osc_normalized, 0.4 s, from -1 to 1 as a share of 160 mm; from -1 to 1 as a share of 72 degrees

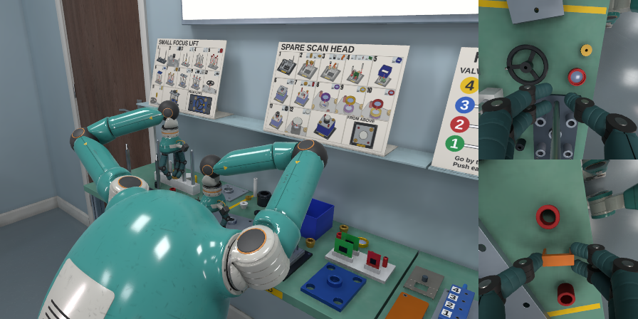R 317 103 32, 0 0 -100, -98 21 0, 31, tips 0 -25 145, 12 22 146, -12 23 146. L 373 354 156, 0 -1 -100, -100 2 0, 14, tips 0 16 146, 12 -15 147, -12 -15 147. Base. Camera -410 -595 651, 73 59 -34, 63 -77 0

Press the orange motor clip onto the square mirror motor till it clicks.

[0.169, -0.308, 0.334, -0.067, 0.006, 0.189, 0.75, 0.000, -0.004, 0.006, 0.000, 0.000, 0.000, 0.000, 0.000, 0.000, 0.000, 0.000, 0.000, 0.000, 0.000, 0.000, 0.79, 0.000, 0.000, 0.000, 0.000, 0.000, 0.000, 0.000, 0.000, 0.000, 0.000, 0.000, 0.000]
